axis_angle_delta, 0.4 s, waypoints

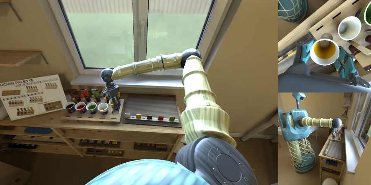R 663 -227 162, -1 -1 -100, 100 0 -1, 71. Base. Head -37 42. Camera 118 -50 745, 60 -44 -67, -60 -80 0

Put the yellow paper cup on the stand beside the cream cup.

position: 0.6 0.9 -3.0; rotation: 0.54 -0.84 -0.04 0.5; gripper: 7.0
base: 0.0 0.0 0.0
